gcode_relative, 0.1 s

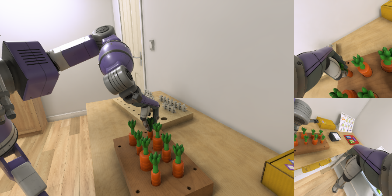R 355 16 282, 0 0 -100, 100 0 0, 96, tips 15 -12 123, 21 106 124, 4 106 125, -13 107 122. L 492 377 102, -3 3 -100, -26 -97 -2, 4, tips 15 -34 124, 24 -53 125, 6 -53 125, -10 -42 56. Base. Camera 781 -59 391, -53 78 -32, 84 55 -5

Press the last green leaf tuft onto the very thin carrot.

T2 G91 G1 X0.0 Y0.0 Z0.0 A0.0 B0.0 C0.0 S0.0
